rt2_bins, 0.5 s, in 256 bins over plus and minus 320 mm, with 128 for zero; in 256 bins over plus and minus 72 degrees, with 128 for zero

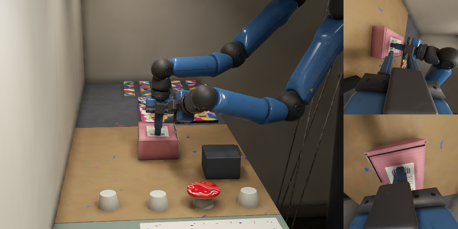R 658 41 82, 7 -1 -100, 99 -13 7, 0. L 640 159 183, 30 -84 -45, -8 -49 87, 40. Base. Camera 974 1863 717, -19 -94 -30, -98 20 0

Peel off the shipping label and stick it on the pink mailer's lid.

0 128 128 125 128 128 128 255 128 128 128 128 128 128 147 128 128 128
